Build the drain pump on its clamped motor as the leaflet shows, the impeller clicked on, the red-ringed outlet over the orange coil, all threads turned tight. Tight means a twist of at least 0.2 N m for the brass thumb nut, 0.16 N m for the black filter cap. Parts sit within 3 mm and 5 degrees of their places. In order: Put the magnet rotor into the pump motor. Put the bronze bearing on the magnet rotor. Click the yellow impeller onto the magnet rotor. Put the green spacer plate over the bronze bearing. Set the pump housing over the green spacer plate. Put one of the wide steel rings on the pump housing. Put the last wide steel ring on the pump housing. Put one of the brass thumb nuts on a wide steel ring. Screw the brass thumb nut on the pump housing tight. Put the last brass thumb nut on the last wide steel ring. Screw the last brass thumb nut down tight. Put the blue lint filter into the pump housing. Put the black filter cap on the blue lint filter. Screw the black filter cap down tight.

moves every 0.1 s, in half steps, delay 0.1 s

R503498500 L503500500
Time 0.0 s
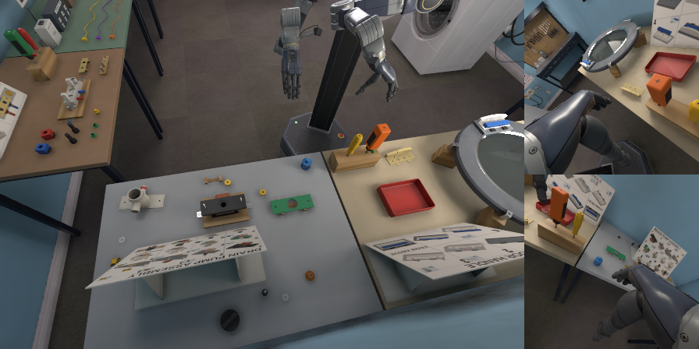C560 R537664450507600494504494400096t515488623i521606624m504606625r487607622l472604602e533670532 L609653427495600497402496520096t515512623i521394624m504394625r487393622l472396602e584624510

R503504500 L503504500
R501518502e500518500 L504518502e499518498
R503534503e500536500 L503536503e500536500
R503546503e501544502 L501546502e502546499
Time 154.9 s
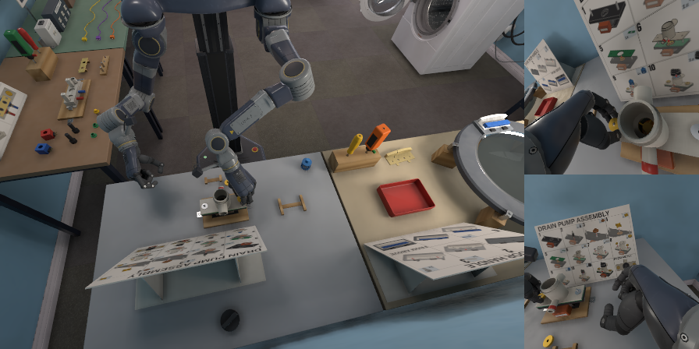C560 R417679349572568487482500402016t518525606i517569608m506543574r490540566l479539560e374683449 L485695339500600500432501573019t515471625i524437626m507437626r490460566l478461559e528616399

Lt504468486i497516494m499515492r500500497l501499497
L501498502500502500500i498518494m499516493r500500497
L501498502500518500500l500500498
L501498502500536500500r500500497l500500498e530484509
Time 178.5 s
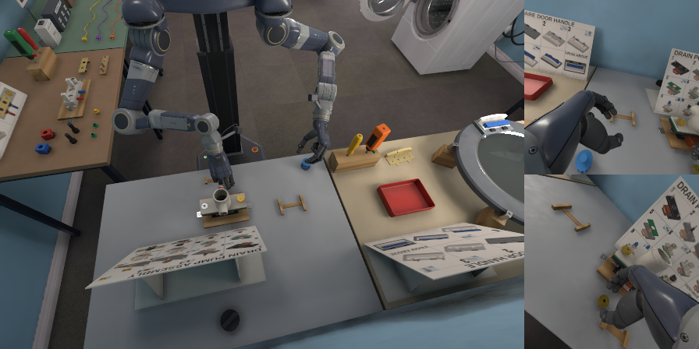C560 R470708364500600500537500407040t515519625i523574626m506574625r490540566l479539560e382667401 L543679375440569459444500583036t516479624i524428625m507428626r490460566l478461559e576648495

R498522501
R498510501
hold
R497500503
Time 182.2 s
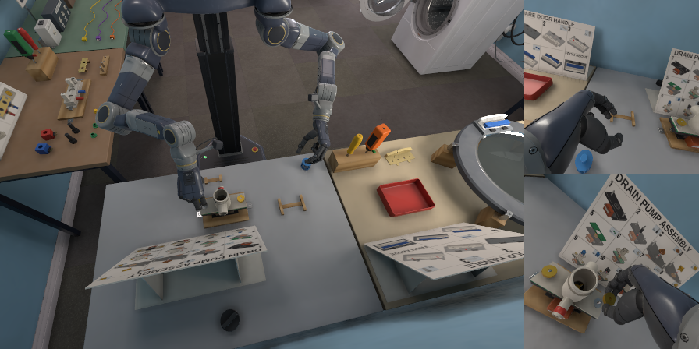C560 R453685332500600500520499402018t515530624i524562626m506563625r490542556l478541551e379654393 L543679374440569459444500583036t516479624i524428625m507428626r490460566l478461559e576648495

R500502503
hold
hold
hold
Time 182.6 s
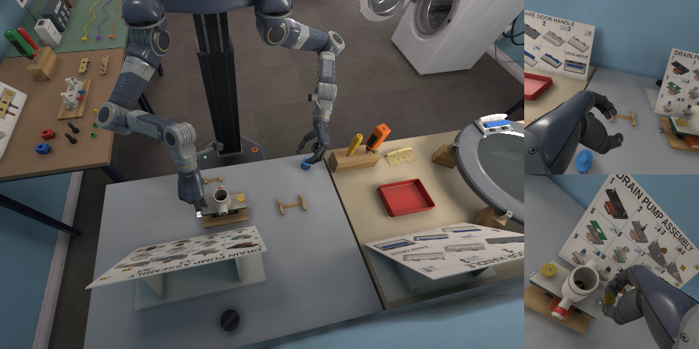C560 R453687332500600500520500402018t515530624i524562626m506563625r490542556l478541551e379655393 L543679374440569459444500583036t516479624i524428625m507428626r490460566l478461559e576648495

R500506503
R498514504
R497520503
R498520501498500501500
R500518503
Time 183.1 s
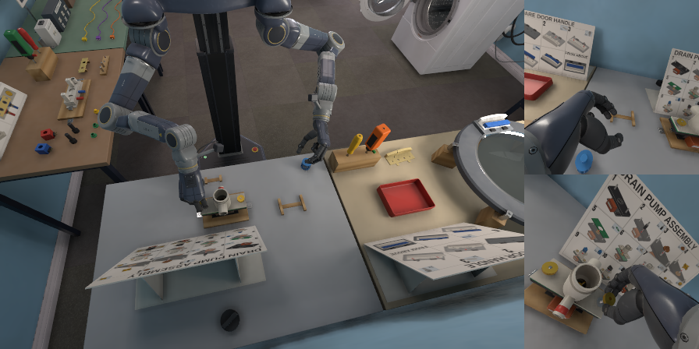C560 R453689333500600500520499402018t515530624i524562626m506563625r490542556l478541551e379656394 L543679374440569459444500583036t516479624i524428625m507428626r490460566l478461559e576648495

R500514503
R498508501
R497506503
hold
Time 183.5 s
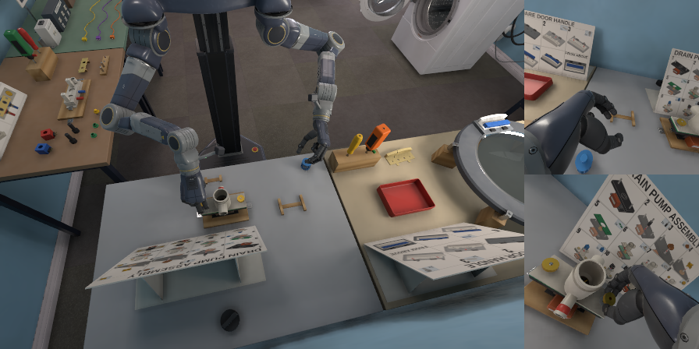C560 R453692332500600499520499402018t515530624i524562626m506563625r490542556l478541551e379658395 L543679374440569459444500583036t516479624i524428625m507428626r490460566l478461559e576648495

hold
R500498503
hold
hold
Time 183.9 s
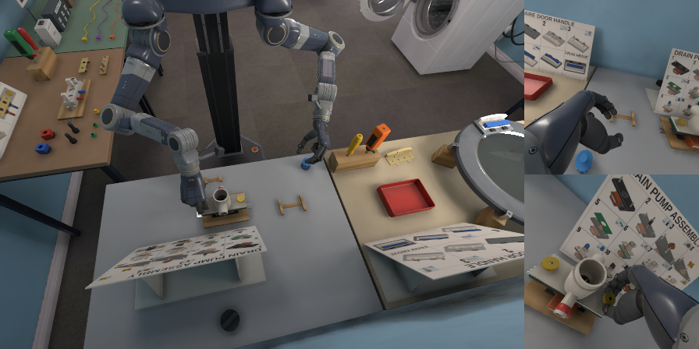C560 R453693333500600499520499402018t515530624i524562626m506564625r490542556l478541551e379658395 L543679374440569459444500583036t516479624i524428625m507428626r490460566l478461559e576648495

R500502503
R500506503e499496498
R498508501t503511497i499493498m500494498r500501500
R498506501t502508498i499495498m500496498
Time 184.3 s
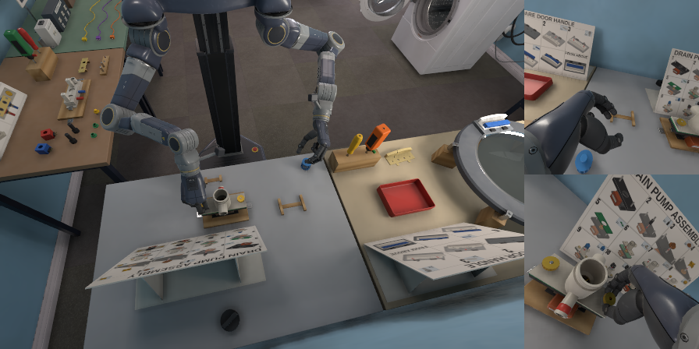C560 R453694333500600499520499402018t514530624i524562626m506564625r490542556l478541551e379658395 L543679374440569459444500583036t516479624i524428625m507428626r490460566l478461559e576648495

R498504504t500503499i500498499m500498499r499500500
R498500504t499499500i500501500m500501500r500499500
Rt499498500i500502500m500502500
Rt500496500i500503500m500503500
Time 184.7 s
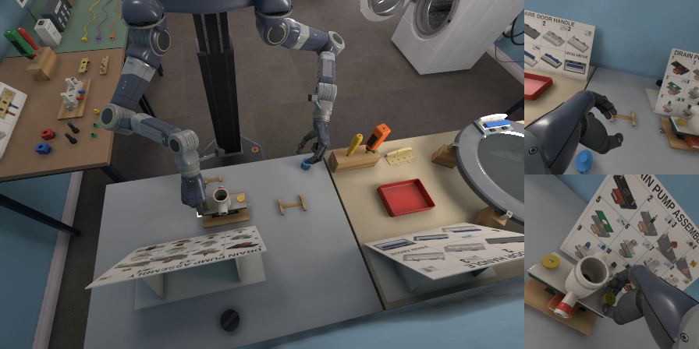C560 R453695333500600499520499402020t515530624i524563626m506565625r490543556l478541551e379658395 L543679374440569459444500583036t516479624i524428625m507428626r490460566l478461559e576648495

Rt500495500i500504500m500504500
Rt500490500i500512500m500511500r500499504l501499504
Ri500510500m500508500r500499503l500499503
Rm500505500r500499507l501498506
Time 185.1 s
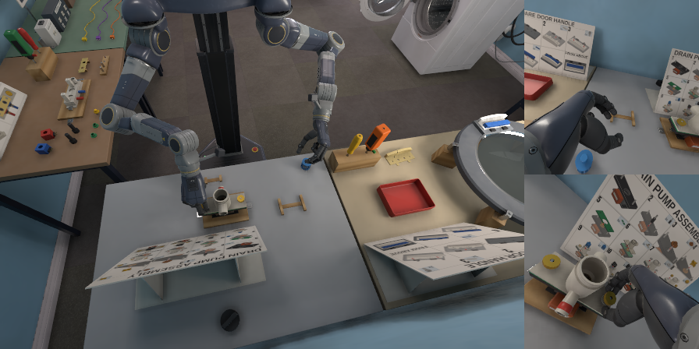C560 R453695333500600499520499402031t514524624i524569626m506571625r490542557l478541551e379658396 L543679374440569459444500583036t516479624i524428625m507428626r490460566l478461559e576648495

Rl500499503
Rt501499500
Rr500500502l500500502
Rr500500502l501499502
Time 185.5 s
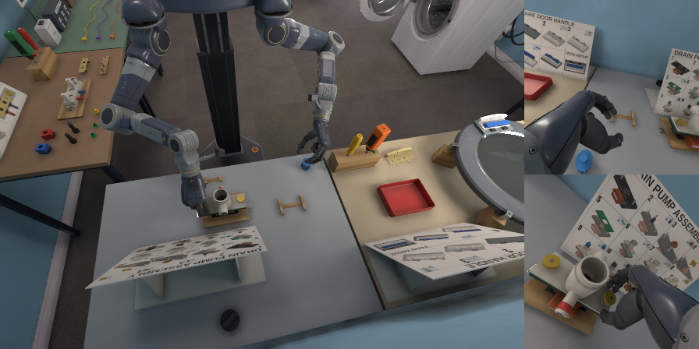C560 R453695333500600499520499402043t515518624i524576626m506576625r490541564l478539557e379658396 L543679374440569459444500583036t516479624i524428625m507428626r490460566l478461559e576648495

Rl501499502
Ri500499500r500500502l501500502
R502498499
R512498483502500499500
R521498468503502500500
R520500471
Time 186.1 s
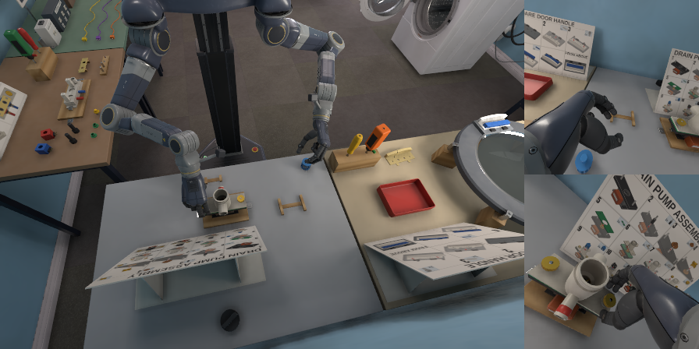C560 R455695330500600500520500402043t515518624i524575626m506576625r490541566l479539560e382657393 L543679375440569459444500583036t516479624i524428625m507428626r490460566l478461559e576648495

R514498476t500502500
R504498476499500498500t500506500
R494498474t499508500
R484500477t497509499
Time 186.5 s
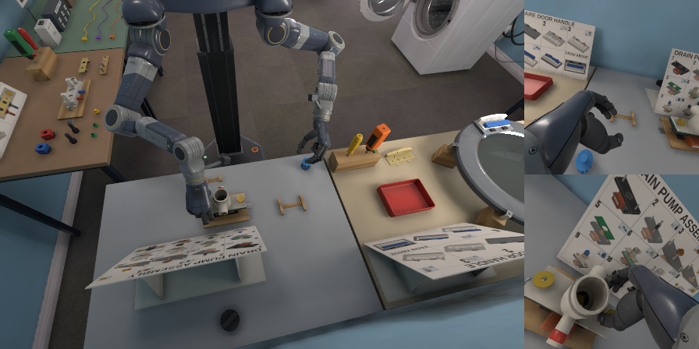C560 R458695325500600501519501402048t517513625i524575626m506576625r490541566l479539560e385655391 L543679375440568459444500583036t516479624i524428625m507428626r490460566l478461559e576648495

R476500483t495508499
R468500492t493505499
R466500502t492501500e478498508
R471500515t492496500
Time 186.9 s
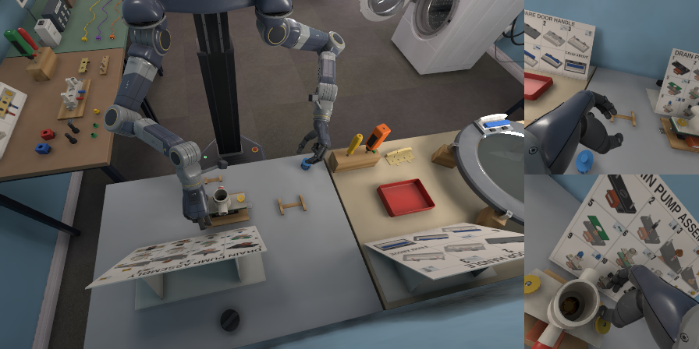C560 R455695322500600500519500402035t519525624i524575626m506576625r490541566l479539560e384655391 L543679374440568459444500583036t516479624i524428625m507428626r490460566l478461559e576648495

R479502525t494493501
R490502529t496490501
R501502530t499489501
R511502527t502489501
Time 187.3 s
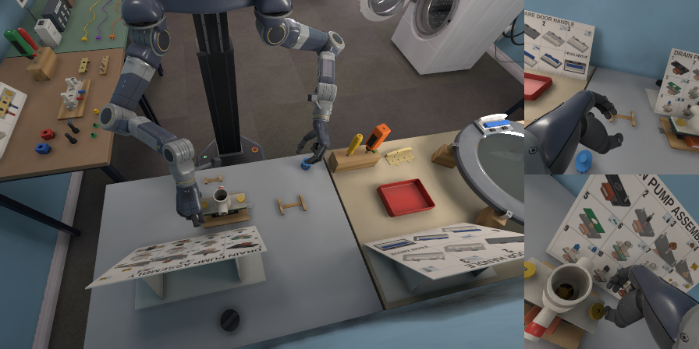C560 R451695325500600500519500402035t510525623i524575626m506576625r490541566l479539560e380656393 L543679374440569459444500583036t516479624i524428625m507428626r490460566l478461559e576648495

R519500521t505492501
R523498510t506496501
R523500500t506500500
R517500489t505502500
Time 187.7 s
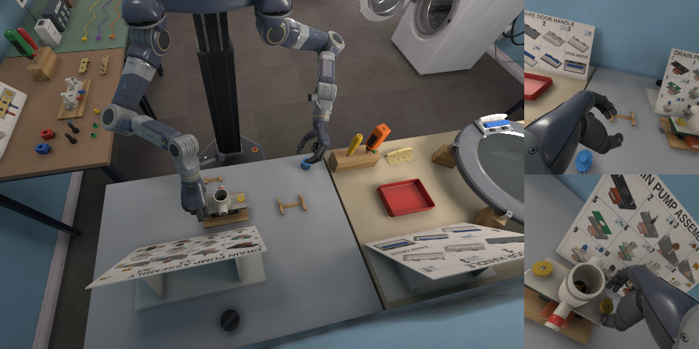C560 R455695328500600500519500402049t513512625i524575626m506576625r490541566l479539560e383657393 L543679375440569459444500583036t516479624i524428625m507428626r490460566l478461559e576648495

R511498481t503504500
R505498478t501505500
R496498475t499508500
R484500480t497507499
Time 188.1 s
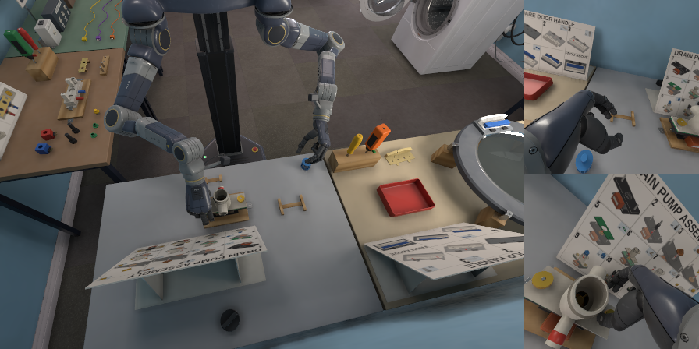C560 R458695325500600500519501402048t519513625i524575626m506576625r490541566l479539560e385656391 L543679375440569459444500583036t516479624i524428625m507428626r490460566l478461559e576648495

R476500486t496507499e489492499
R469500494t493506499
R466500502t491502500
R470502514t489498500
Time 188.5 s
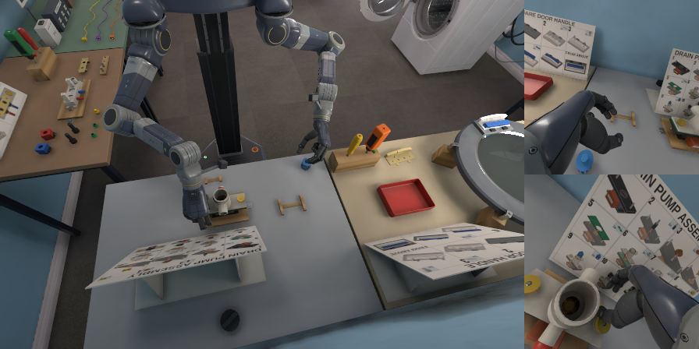C560 R455695322500600500519500402035t521525623i524575626m506576625r490541566l479539560e383655391 L543679374440568459444500583036t516479624i524428625m507428626r490460566l478461559e576648495

R478504523t491493501
R490504529t494490501
R502502532t498489501
R511500527t501489501
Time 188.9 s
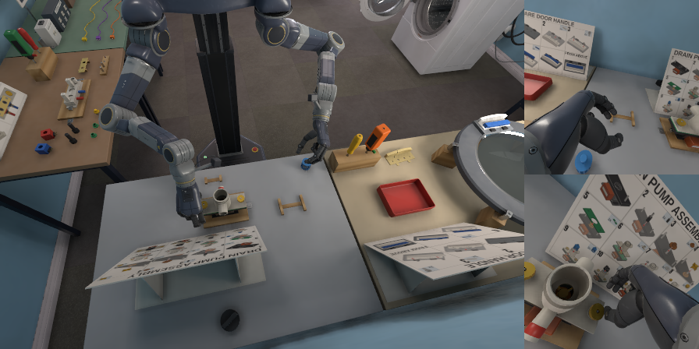C560 R451695325500600500519500402036t510525623i524575626m506576625r490541566l479539560e380656393 L543679374440569459444500583036t516479624i524428625m507428626r490460566l478461559e576648495

R518500519t504493501
R523500510t506496501
R523500500t506500501
R518498491t505503500
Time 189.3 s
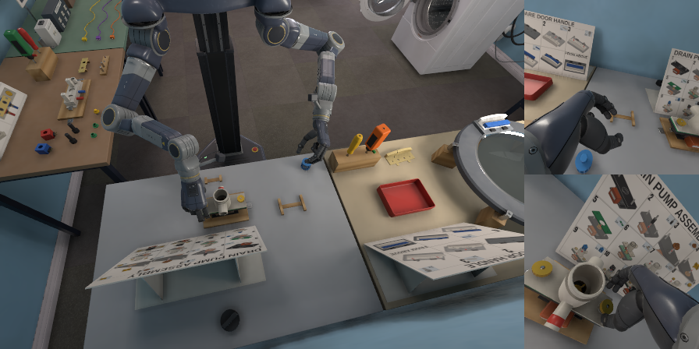C560 R455695328500600500519500402049t512512625i524575626m506576625r490541566l479539560e383657393 L543679375440569459444500583036t516479624i524428625m507428626r490460566l478461559e576648495

R512498483t503504500
R504498476t502506500
R494500477t500507500
R484500480t498508499e496490495
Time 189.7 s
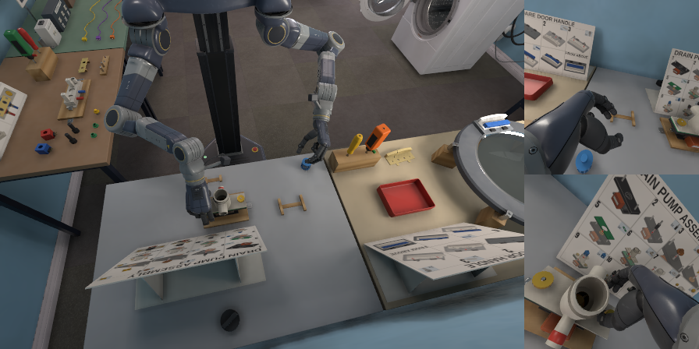C560 R458695325500600501519501402049t518512625i524575626m506576625r490541566l479539560e385656391 L543679375440569459444500583036t516479624i524428625m507428626r490460566l478461559e576648495

R476500483t496508499e489490499
R470500491t493507499
R467502504t491503499
R473502517t491498500
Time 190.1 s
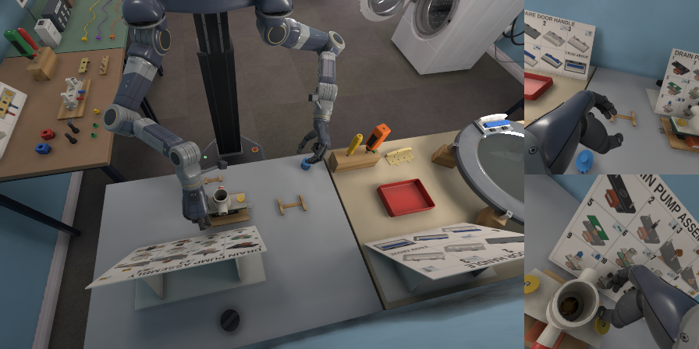C560 R455695321500600500519500402037t521523624i524575626m506576625r490541566l479539560e384654390 L543679374440568459444500583036t516479624i524428625m507428626r490460566l478461559e576648495

R479502525t492494501
R490502529t495491501
R501502530t498489501
R511502527t501489501
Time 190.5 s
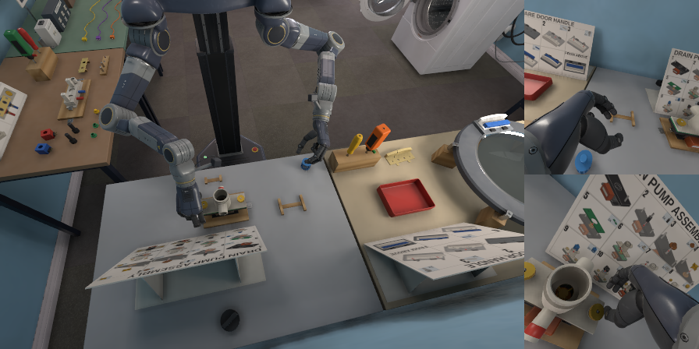C560 R451695324500600500519500402035t510526623i524575626m506576625r490541566l479539560e380656393 L543679374440569459444500583036t516479624i524428625m507428626r490460566l478461559e576648495

R518502522t504491501
R524502514t506494501
R525500503t508498501
R521500491t507501501
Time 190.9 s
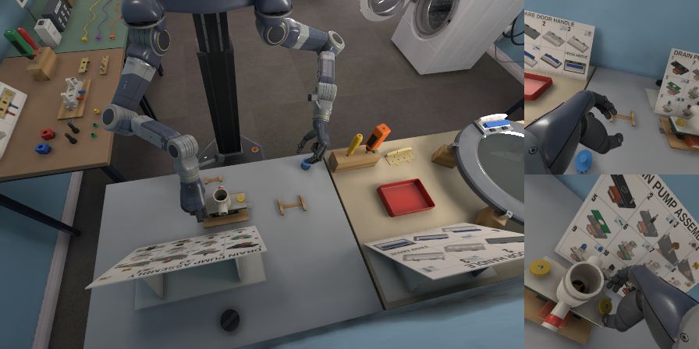C560 R454695328500600500519500402048t510513624i524575626m506576625r490541566l479539560e381657394 L543679374440569459444500583036t516479624i524428625m507428626r490460566l478461559e576648495

R515498483t506504501
R505498478t503506500
R494498477t500507500
R485500481t498507499
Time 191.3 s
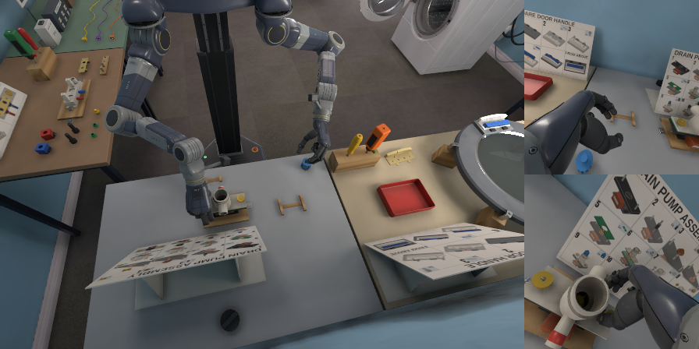C560 R458695325500600500519500402048t519513625i524575626m506576625r490541566l479539560e385656391 L543679374440569459444500583036t516479624i524428625m507428626r490460566l478461559e576648495

R477500485t496507499e489492499
R471500493t493506499
R467500504t491503499
R471502515t490498500
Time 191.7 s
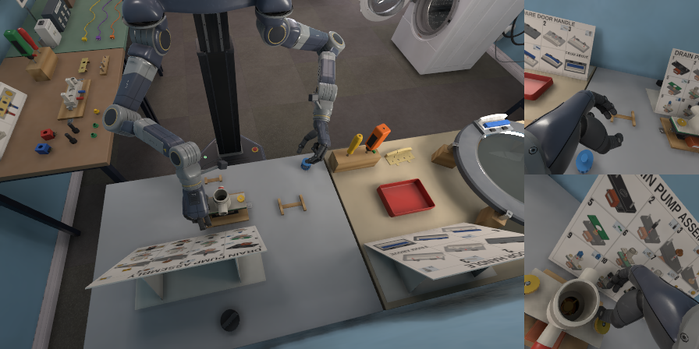C560 R455695321500600500519500402038t522523624i524575626m506576625r490541566l479539560e384655391 L543679375440568459444500583036t516479624i524428625m507428626r490460566l478461559e576648495

R478504523t491494501
R488504520t493491501
Rt497489501
Rt500490501
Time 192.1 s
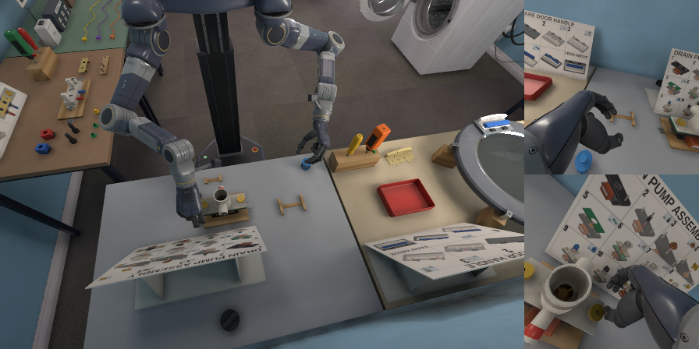C560 R451695324500600500519500402036t511525623i524575626m506576625r490541566l479539560e380656393 L543679374440569459444500583036t516479624i524428625m507428626r490460566l478461559e576648495

Rt502493501
Rt503496501
Rt504498500
R499498508t505500500
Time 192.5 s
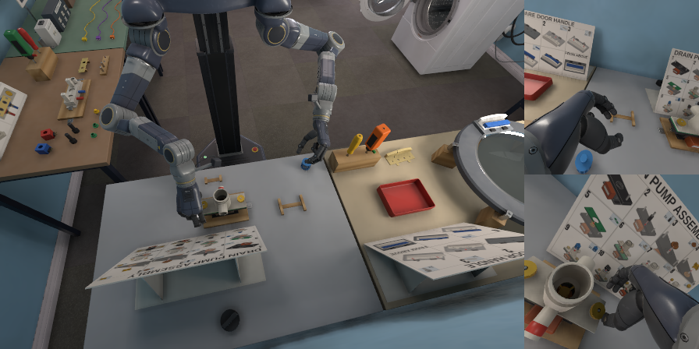C560 R451695324500600500519500402046t510515624i524575626m506576625r490541566l479539560e380656393 L543679374440569459444500583036t516479624i524428625m507428626r490460566l478461559e576648495

R502498519t506501500
R509498524t506501500
R515498522t506501500
R523498515t507502500
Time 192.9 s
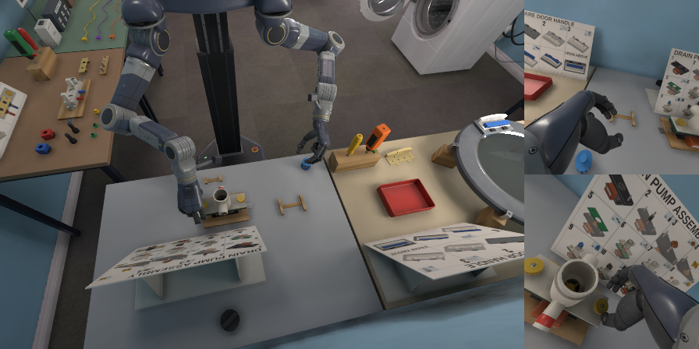C560 R452695327500600500519500402045t512515624i524575626m506576625r490541566l479539560e380657394 L543679374440569459444500583036t516479624i524428625m507428626r490460566l478461559e576648495

R527500504
R522500492t505505500
R516498485t502505500
R509498480t500505500
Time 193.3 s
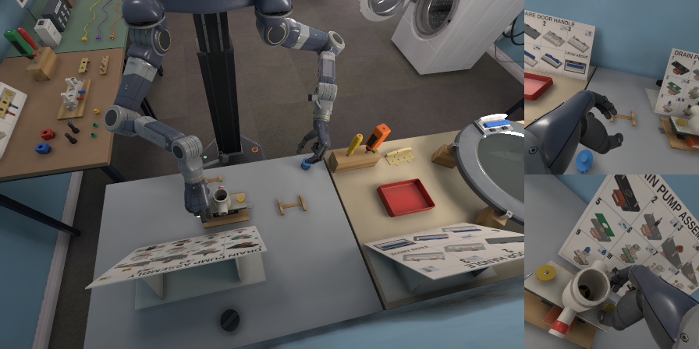C560 R457696327500600501519501402045t519516624i524575626m506576625r490541566l479539560e383657393 L543679375440569459444500583036t516479624i524428625m507428626r490460566l478461559e576648495

R500498477t498504500
R489500480t497503500e501488492
R482500484t496502500
R474500490t494501500
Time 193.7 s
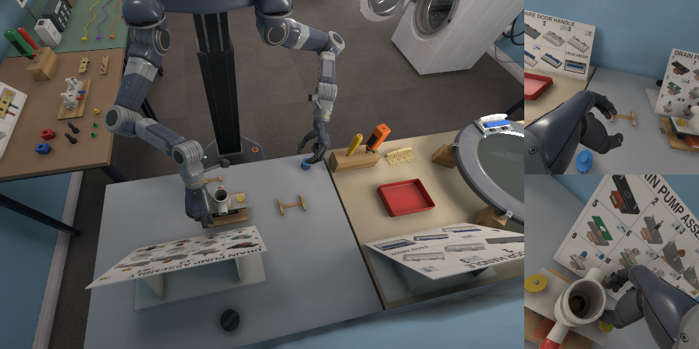C560 R457695323500600501519501402041t521520624i524575626m506576625r490541566l479539560e385655390 L543679375440568459444500583036t516479624i524428625m507428626r490460566l478461559e576648495

R469500497t492500500
R469502509t491497500
R473502521t491493500
R484502528t493490501
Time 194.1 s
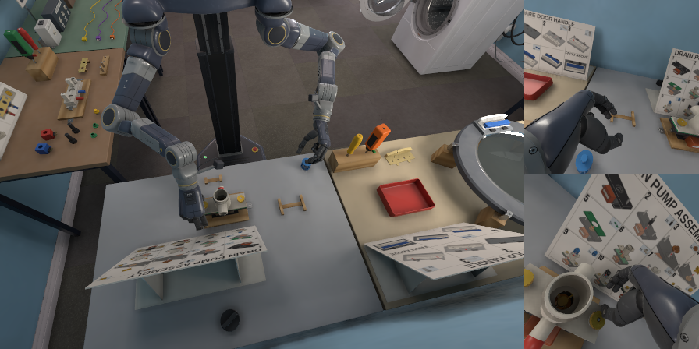C560 R452695322500600500519500402033t515527623i524575626m506576625r490541566l479539560e382655392 L543679374440569459444500583036t516479624i524428625m507428626r490460566l478461559e576648495

R497502531t496488501
R508502529t500489501
R516500523t503493500
R520500515t504496500
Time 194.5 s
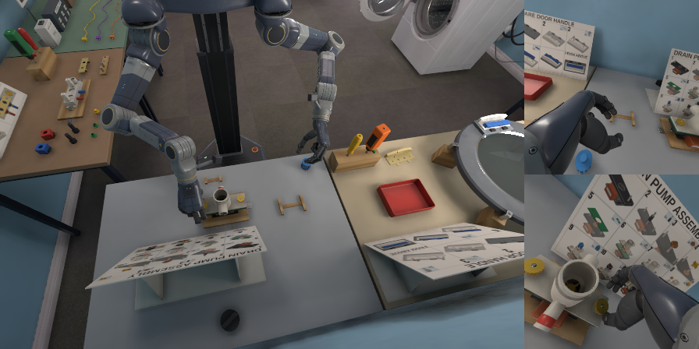C560 R452695327500600500519500402045t509515624i524575626m506576625r490541566l479539560e380657394 L543679375440569459444500583036t516479624i524428625m507428626r490460566l478461559e576648495

R521500504t504499500
R521500494t504502501
R516498485t504503501
R509498480t503505500e513486484
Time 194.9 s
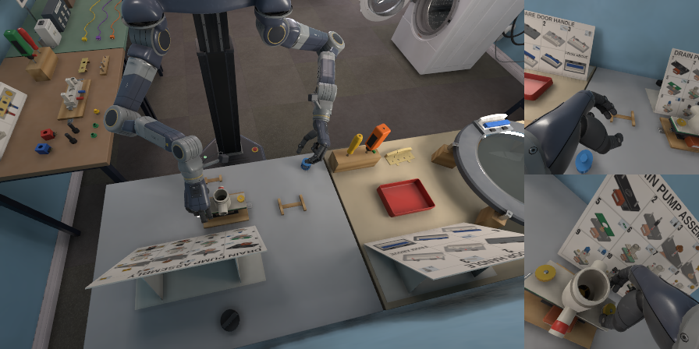C560 R457696328500600501519501402050t514511625i524575626m506576625r490541566l479539560e383657393 L543679374440569459444500583036t516479624i524428625m507428626r490460566l478461559e576648495

R498498476t501508500
R490500478t499508499
R479500481t497509499
R473500488t494509499
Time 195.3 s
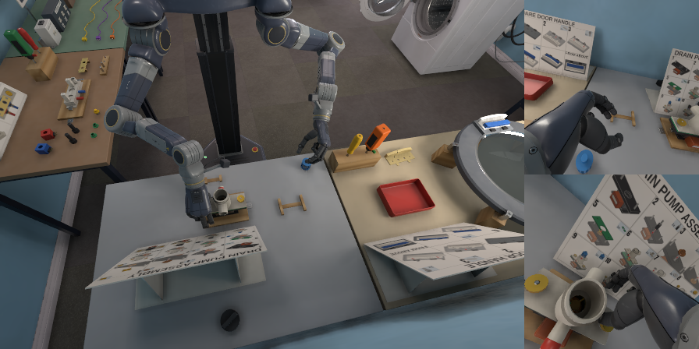C560 R458696323500600501519501402045t521515625i524575626m506576625r490541566l479539560e385655390 L543679375440568459444500583036t516479624i524428625m507428626r490460566l478461559e576648495

R466500496t492506499
R468502508t490500500
R475502520t491495500
R484502528t493492501
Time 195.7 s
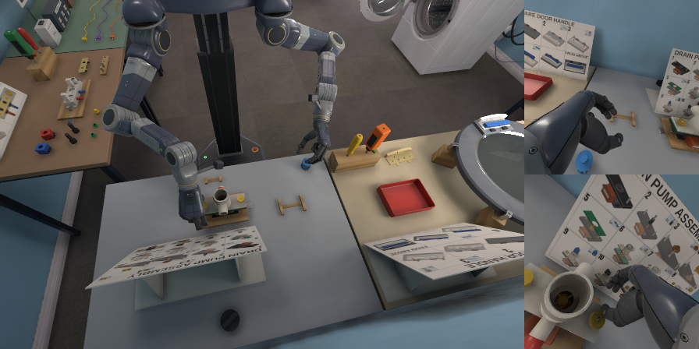C560 R452695322500600500519500402033t515528623i524575626m506576625r490541566l479539560e383656392 L543679374440569459444500583036t516479624i524428625m507428626r490460566l478461559e576648495

R494502531t497490501
R507502528t500489501
R516500523t503491501
R521500517t505494501e509496492
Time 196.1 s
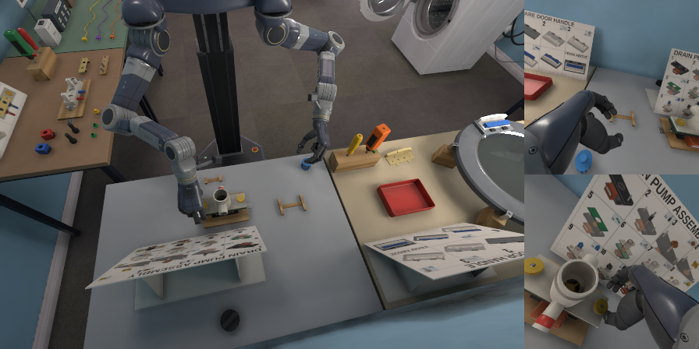C560 R452696327500600500519500402042t508518624i524575626m506576625r490541566l479539560e380658394 L543679375440569459444500583036t516479624i524428625m507428626r490460566l478461559e576648495

R525500506t507497501
R521500494t505501500
R517498486t504504500
R509498480t503505500
